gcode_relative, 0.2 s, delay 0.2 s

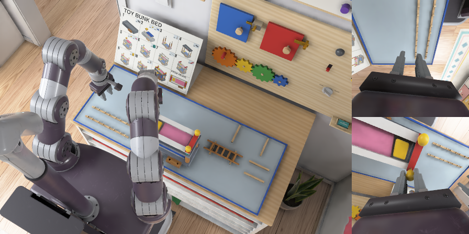R 412 23 924, -1 0 -100, -50 86 1, 22. L 399 249 869, 0 0 -100, -98 18 0, 30. Base. Camera -105 -379 2188, 38 21 -90, 47 -88 -1

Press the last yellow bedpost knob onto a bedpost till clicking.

T1 G91 G1 X-0.3 Y0.0 Z-5.5 A0.0 B0.0 C0.0 S10.7
